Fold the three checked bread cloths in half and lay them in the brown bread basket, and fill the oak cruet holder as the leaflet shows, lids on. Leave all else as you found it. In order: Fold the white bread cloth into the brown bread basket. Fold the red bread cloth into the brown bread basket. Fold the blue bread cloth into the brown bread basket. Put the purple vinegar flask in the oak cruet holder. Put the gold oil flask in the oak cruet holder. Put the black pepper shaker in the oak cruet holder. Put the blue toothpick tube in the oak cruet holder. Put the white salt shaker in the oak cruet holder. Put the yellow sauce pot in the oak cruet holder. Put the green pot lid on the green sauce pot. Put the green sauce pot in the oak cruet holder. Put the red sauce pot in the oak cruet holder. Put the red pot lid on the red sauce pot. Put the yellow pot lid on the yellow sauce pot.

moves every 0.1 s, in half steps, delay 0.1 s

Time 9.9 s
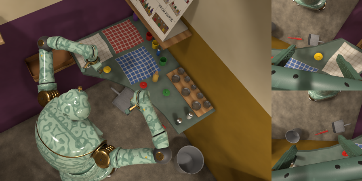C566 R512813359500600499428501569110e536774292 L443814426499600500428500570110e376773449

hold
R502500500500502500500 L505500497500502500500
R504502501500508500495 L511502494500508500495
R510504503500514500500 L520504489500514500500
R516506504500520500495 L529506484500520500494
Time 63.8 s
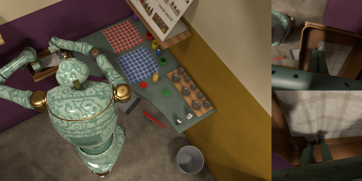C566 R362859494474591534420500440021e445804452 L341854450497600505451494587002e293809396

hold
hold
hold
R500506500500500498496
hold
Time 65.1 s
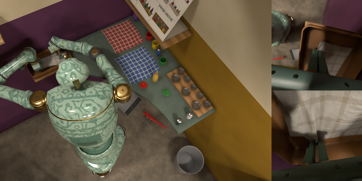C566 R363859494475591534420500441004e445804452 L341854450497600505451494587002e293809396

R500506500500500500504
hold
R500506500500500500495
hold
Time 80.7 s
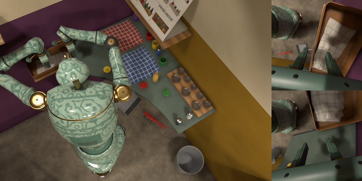C566 R398833473500600500450500587048e470785459 L360833451500600500450500587046e301796413

hold
R502498500 L504500501
R509500505 L511500506
R521502511500498500497 L523500512500498500500
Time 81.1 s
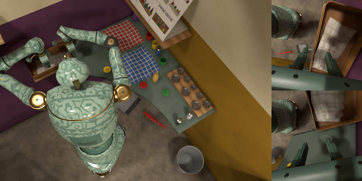C566 R399833473500600500450500587048e470785459 L360833451500600500450500587046e301797413

R533502519500496500500 L533500519500496500500
R542502527500494500500 L543500525500496500497
R551504534500494500500 L556502531500496498500
R559506539500494500496 L563502536500494498497
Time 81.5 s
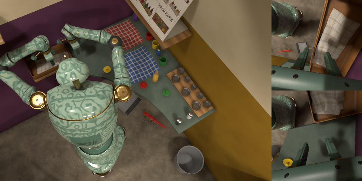C566 R406834478500600500447500585045e476786461 L368833456500600500448500585043e306795420

R565506540500494500500 L567502539500492500500
R565506540500492500497 L567502539502492500500
R563506540500492500500e548510503 L565502538502494500500
R560504542500494500500 L565504538500494498495e559504548
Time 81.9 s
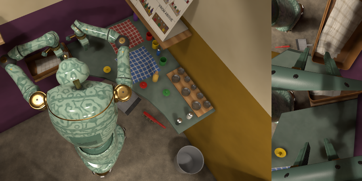C566 R419836487500600500443500582038e487786462 L382834464500600500443500582040e317793431

R562506542500494500500 L567504539500494498500e558506543
R563508540500494500496 L567504539502494500500e564504542
R561508540500494500500 L565508536502494500500
R561512540500494500500 L565512536500494498497
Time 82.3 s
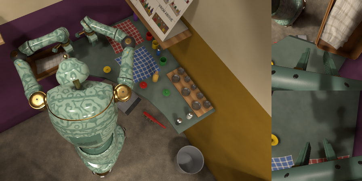C566 R432838496499600500439500580034e496788462 L396835472500600500440500580035e330793441

R558518541 L564518534500496498500
R554526541500496498500 L562526532502498500500
R549532538 L558534529502498500500
R544536533 L555540527
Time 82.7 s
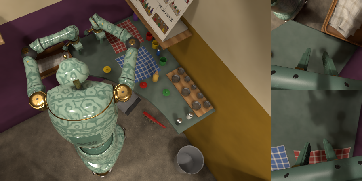C566 R445842505500600500437500577034e503790461 L410840479500600500438500578032e344795447

R536534528 L545538521
R529528523 L536532516
R520520515 L527524510
R515512510 L517516507
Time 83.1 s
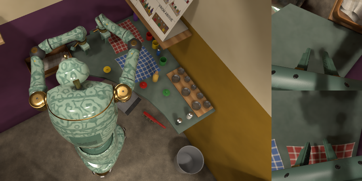C566 R452850510500600500437500577034e506794462 L419848484500600500437500578032e354801451

R507506505 L508506503
hold
hold
hold
Re502516502
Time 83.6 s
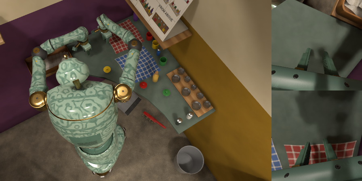C566 R453851512500600500437500577034e507795462 L421849484500600500437500578032e356802451

Re503536505
Re501544504
Re499544504
Re495542503
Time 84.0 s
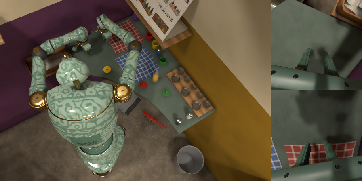C566 R453851512500600500437500577034e507801462 L421849485500600500437500578032e356802451

Re493544503 L500500498
Re494534501
hold
hold
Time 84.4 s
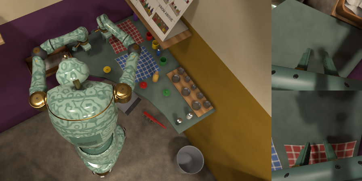C566 R453851512500600500437500578034e506809463 L421849484500600500437500578032e356802451

hold
B501499499
B503497498
B506494496
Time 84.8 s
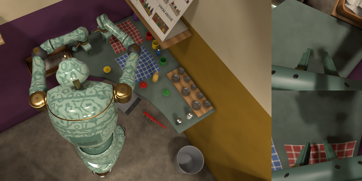C566 R454851512500600500437500578034e506810463 L421849485500600500437500578032e357802451

B509491495
B512488493
B514486491
B515485490
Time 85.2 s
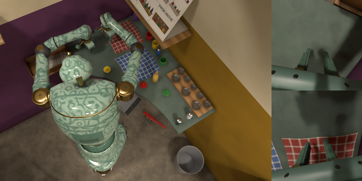C566 R460851516500600500438500579034e511810466 L427849489500600500439500579032e361802456

B516483490
B517482489
B518482489
B517483489
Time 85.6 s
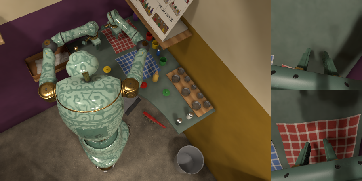C566 R472851523500600500441500581034e520810471 L438849497500600500441500581032e371802466

B516484490
B514486491
B513488492
B510490494
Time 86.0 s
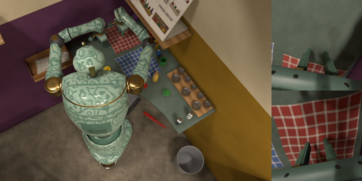C566 R483851529500600500443500582034e530810475 L448849504500600500444500583032e380802475

B508492495
B505495497
hold
hold
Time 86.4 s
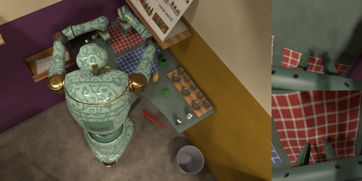C566 R488851531500600500444500583034e535810478 L453849507500600500445500583032e385802480

hold
hold
hold
hold
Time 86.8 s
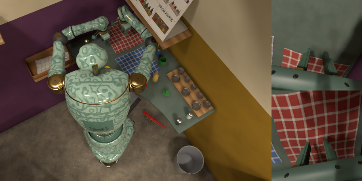C566 R487851531500600500444500583034e535810478 L452849507500600500445500583032e385802480

hold
R506500501 L504500503
R511502506500502500500 L509502507
R517504511e507490497 L514506512500502500500
R522506514500502500500 L518506515500504500500
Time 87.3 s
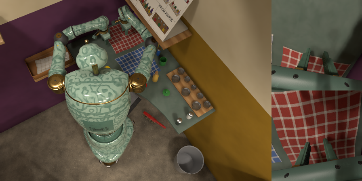C566 R489851532500600500445500583034e535810478 L454850508500600500445500583032e387803480

R530506519500504500500 L523508522500504500500
R535510522500504500500 L529510525500504500500
R537510522502504500500 L530512527
R537510522502504500500 L530512527502504500500
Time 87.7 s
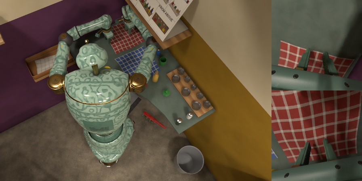C566 R495853536500600500447500585034e537809477 L459852513500600499447501585032e394805480

R535508522500504500500 L530510527502504500500
R535510522500504498500 L528512527502504500500
R528514516500504498500 L523516520
R519516511 L516518513500502500500
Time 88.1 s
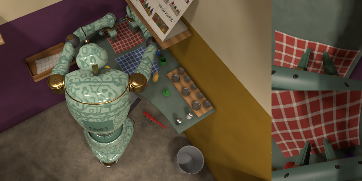C566 R503856541500600500449500586034e537809477 L465855519500600500450500586032e405807479

R509514505 L507516505
R502510502 L502512502
R500506500 L500508500
hold
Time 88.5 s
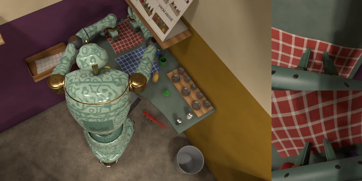C566 R505859543500600500450501587034e536810477 L467858521500600499450500587032e409809478

R500498498
hold
hold
R500502498 L500500498
R500504498 L500504498
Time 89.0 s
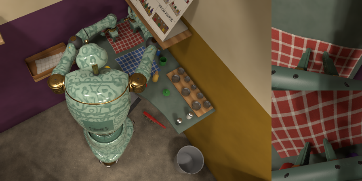C566 R505859542500600500450500587034e537810477 L467858521500600500450500587032e409809478

R500506498 L498506498
R498506500 L498506500
R498506500 L500504500
R500506498 L500504498
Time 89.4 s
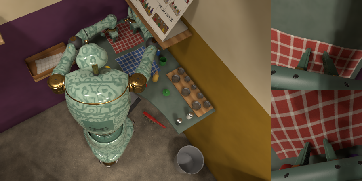C566 R505861543500600500450500587034e537811477 L467860521500600500450500587032e408810478

R500506498 L500506498
R500506500
R500508500500500500497
hold
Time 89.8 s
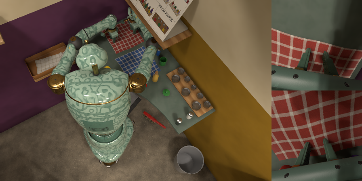C566 R505861542500600500450500587034e537812477 L467860521500600500450500587032e409810478

hold
hold
R500506500
hold
hold
R500506500500500500496 L500506498500500500495
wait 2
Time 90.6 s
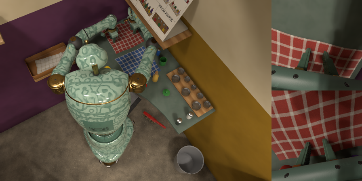C566 R505861542500600500450500587028e537812477 L467860520500600500450500587028e408810478

L500504500
R500506500500500500495 L500506500500500500495
hold
hold
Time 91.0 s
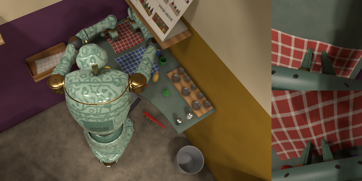C566 R505861542500600500450500587024e537812477 L467860520500600500450500587024e408810478

hold
R500508502500500500495 L500506500500500500496
hold
R500506500
hold
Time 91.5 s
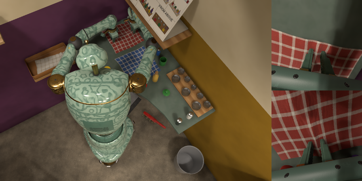C566 R505861542500600500450500587020e537812477 L467860520500600500450500587020e408810478

R500506502500500500496 L500506500500500500495
hold
hold
R500508500
R500506500502500500495 L500506502500500500496
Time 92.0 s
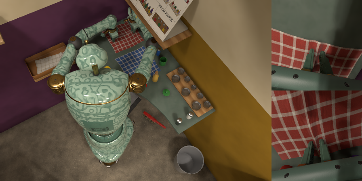C566 R505861542500600500450500587016e536812477 L467860520500600500450500587016e408810478

hold
R500508502
hold
R500506502500500500496 L500506500500500500495
